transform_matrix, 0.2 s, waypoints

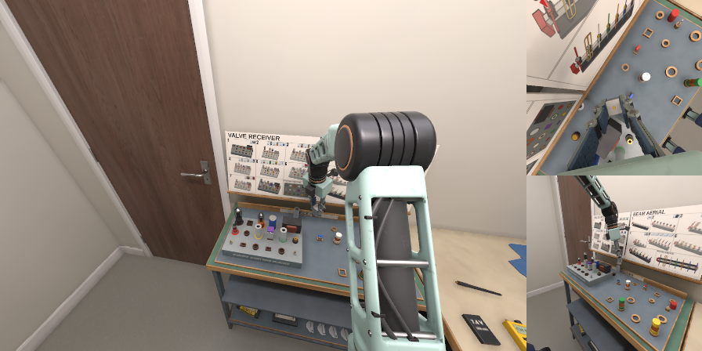R 609 23 172, 18 -17 -97, -67 -75 1, 24. Base. Camera 8 151 714, 82 15 -55, 18 -98 0
matrix: 0.724 -0.667 0.179 0.609 -0.646 -0.745 -0.167 0.023 0.244 0.005 -0.970 0.172; gripper: 0.024
base: 0.000 0.000 0.000

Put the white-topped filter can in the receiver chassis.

matrix: 0.499 -0.858 0.123 0.597 -0.831 -0.514 -0.213 0.111 0.246 0.004 -0.969 0.187; gripper: 0.014
